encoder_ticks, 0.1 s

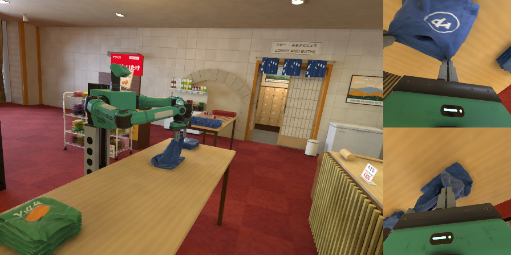R joints 84 22 -75 78 -98 101 79, 678 -100 207, 0 0 -100, -41 -91 0, 3. L joints 96 15 -93 73 95 -90 -108, 682 36 207, 0 1 -100, -26 97 1, 3. Torso joints 621. Base. Camera 1246 -1415 593, -33 92 -20, 93 35 10
3009,2303,1192,2940,936,3200,2947,3,3137,2222,984,2876,3134,1026,823,3,621,0,0,2048

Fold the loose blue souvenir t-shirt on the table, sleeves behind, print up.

3004,2303,1189,2943,932,3196,2948,2,3133,2222,982,2878,3130,1029,825,2,649,0,0,2048
